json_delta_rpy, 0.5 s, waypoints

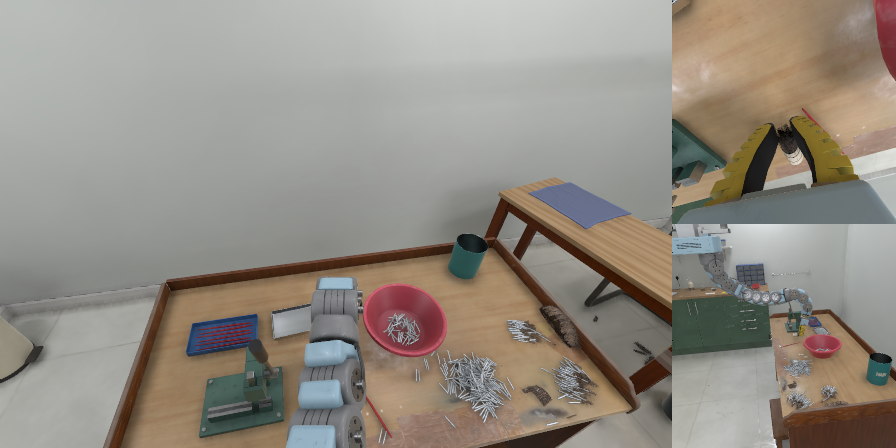R 680 -74 843, -23 -1 -97, -4 -100 2, 18. Base. Camera 305 -11 1630, 78 -10 -62, -13 -99 0

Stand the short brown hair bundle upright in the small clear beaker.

{"arm": {"position": {"x": 77.1, "y": -5.5, "z": 62.3}, "rotation": {"roll": -3.9, "pitch": -32.4, "yaw": -3.5}, "grip": 0.15}, "base": {"forward": -0.2, "left": 0.0, "turn_left": 0.0}}
